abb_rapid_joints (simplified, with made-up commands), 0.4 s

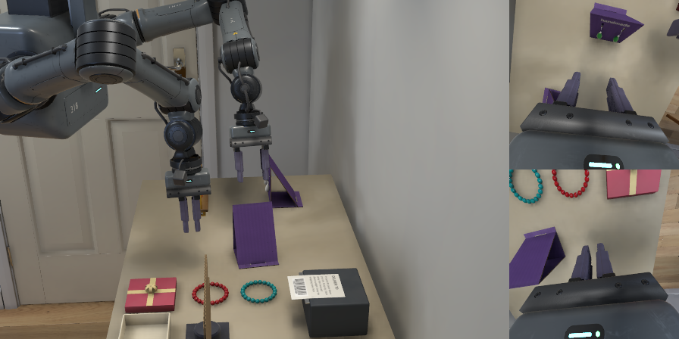R joints 118 27 -128 125 -66 2 71, 397 -190 87, 9 -18 -98, -94 -34 -2, 14. L joints 106 21 -109 101 -55 7 -76, 497 -8 132, 13 -31 -94, -93 -36 -1, 50. Torso joints 558. Base. Camera 793 -1386 798, -19 89 -42, 98 20 -1
T_ROB_R: MoveAbsJ [117.9,26.8,-128.3,125.0,-66.5,2.2,71.4], v10, fine, tool0;
T_ROB_R: g_MoveTo 14.0;
T_ROB_L: MoveAbsJ [105.7,20.7,-108.7,101.4,-55.3,7.0,-75.8], v10, fine, tool0;
T_ROB_L: g_MoveTo 49.8;
Set_torso [558.0];
Set_base [0.0,0.0,0.0];

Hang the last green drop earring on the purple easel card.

T_ROB_R: MoveAbsJ [118.0,26.7,-128.2,125.0,-66.5,2.3,71.5], v10, fine, tool0;
T_ROB_L: MoveAbsJ [106.5,22.6,-108.7,103.2,-54.6,7.2,-75.6], v30, fine, tool0;
Set_base [-0.1,0.1,0.0];
